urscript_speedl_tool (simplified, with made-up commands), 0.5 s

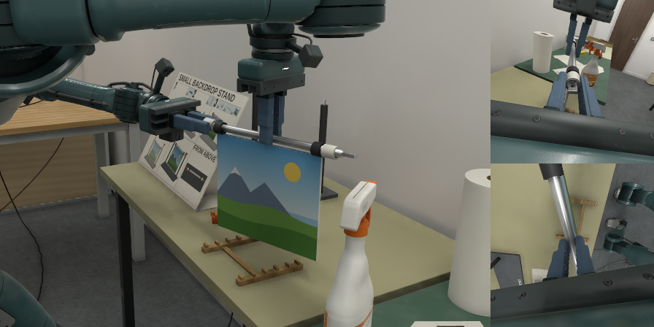R 43 235 861, 0 100 0, -65 0 -76, 12. L -58 244 948, 76 2 -65, -65 0 -76, 18. Base. Camera 465, 1 31 95, 100 -2 0

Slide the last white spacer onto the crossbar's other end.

right: speedl(in_tool([0.000, 0.000, 0.000, 0.00, 0.00, 0.00]), a=5)
right: rq_move(255)
left: speedl(in_tool([0.000, 0.000, 0.019, 0.00, 0.00, 0.00]), a=5)
left: rq_move(255)
set_base([0.000, 0.000, 0.000])
